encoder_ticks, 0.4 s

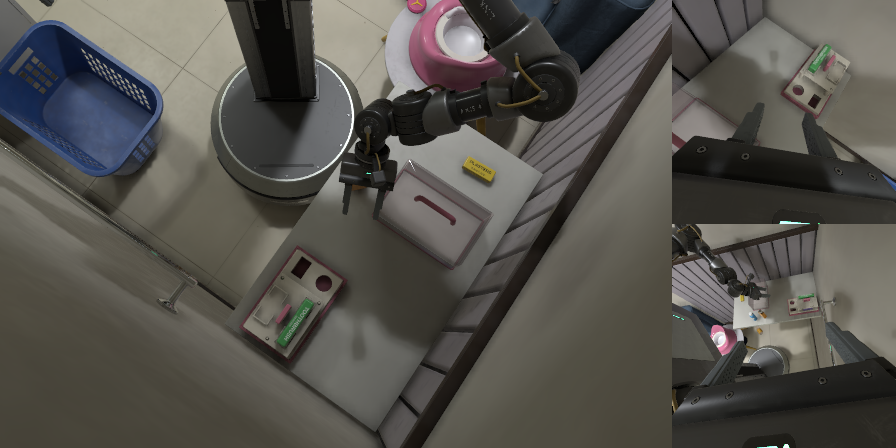R joints 24 125 13 136 -25 43 -56, 336 -271 706, 37 60 -71, 85 -52 0, 110. L joints 74 44 -123 125 -5 -66 -70, 488 212 220, 69 -13 -72, -19 -98 0, 54. Torso joints 923. Base. Camera 730 143 1445, -17 1 -99, 2 100 1
2322,3467,2197,3590,1759,2539,1408,110,2886,2550,646,3468,1994,1292,1252,54,923,0,0,2048

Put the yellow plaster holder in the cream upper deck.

2323,3465,2194,3590,1757,2538,1404,110,2942,2506,425,3515,2252,1170,1252,54,924,0,0,2048
